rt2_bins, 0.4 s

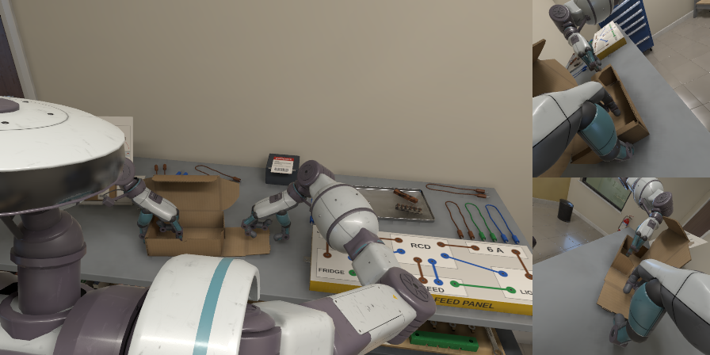R 756 -178 886, 0 10 -99, -9 99 10, 31, tips 24 22 136, 24 94 137, 9 55 93. L 703 127 885, -1 6 -100, -14 99 6, 44, tips 22 -14 153, 21 -103 154, 9 -54 93. Base. Camera -223 -279 1711, 85 9 -53, 12 -99 3

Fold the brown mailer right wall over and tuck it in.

0 128 128 128 128 128 128 187 128 128 128 128 128 128 128 128 128 128 128 128 128 128 128 149 128 130 128 128 127 128 128 128 128 128 128 128
